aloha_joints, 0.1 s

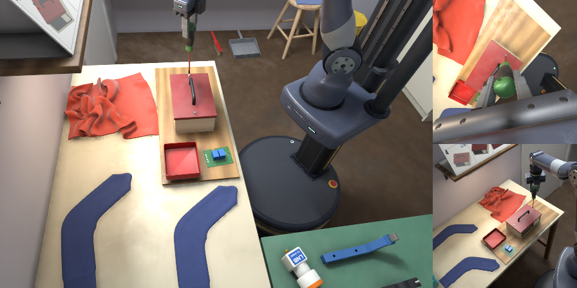R joints 43 31 73 0 75 19, 416 -329 289, 1 -1 -100, -88 -48 0, 32. Torso joints 501. Base. Camera 857 418 843, -38 -47 -80, -83 55 8
[0.746, 0.541, 1.276, -0.001, 1.305, 0.327, 0.29, 0.501, 0.000, 0.000, 0.000]

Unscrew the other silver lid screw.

[0.749, 0.541, 1.278, -0.003, 1.301, 0.821, 0.01, 0.501, 0.000, 0.000, 0.000]
